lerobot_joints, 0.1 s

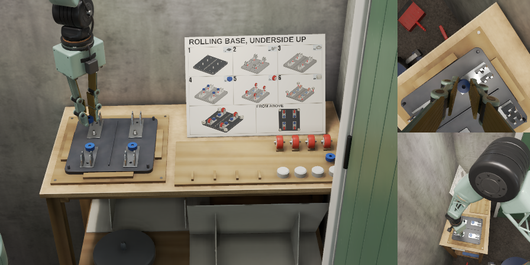R joints 19 40 118 1 22 -66, 665 -219 88, 0 0 -100, 72 -69 0, 24. Torso joints 145. Base. Camera -916 -569 1145, 81 1 -58, 0 -100 -2
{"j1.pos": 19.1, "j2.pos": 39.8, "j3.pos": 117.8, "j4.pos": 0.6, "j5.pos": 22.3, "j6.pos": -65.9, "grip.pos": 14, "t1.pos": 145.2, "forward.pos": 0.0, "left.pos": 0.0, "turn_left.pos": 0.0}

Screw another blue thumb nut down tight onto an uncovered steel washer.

{"j1.pos": 19.7, "j2.pos": 40.1, "j3.pos": 118.1, "j4.pos": 0.5, "j5.pos": 21.7, "j6.pos": -66.4, "grip.pos": 8, "t1.pos": 145.2, "forward.pos": 0.1, "left.pos": -0.1, "turn_left.pos": 0.0}
